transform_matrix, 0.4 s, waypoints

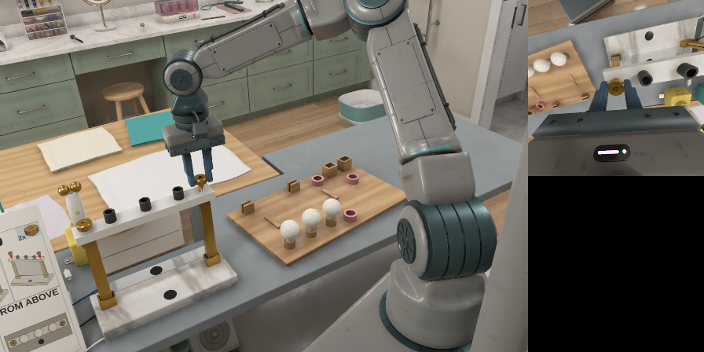R 549 73 255, 0 -1 -100, 36 93 0, 26. Camera -158 560 759, 62 -59 -51, -71 -70 -5
matrix: -0.933 0.361 0.001 0.549 0.361 0.932 -0.006 0.073 -0.003 -0.005 -1.000 0.255; gripper: 0.026

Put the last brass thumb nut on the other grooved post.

matrix: -0.932 0.361 0.000 0.550 0.361 0.932 -0.006 0.073 -0.002 -0.005 -1.000 0.249; gripper: 0.017
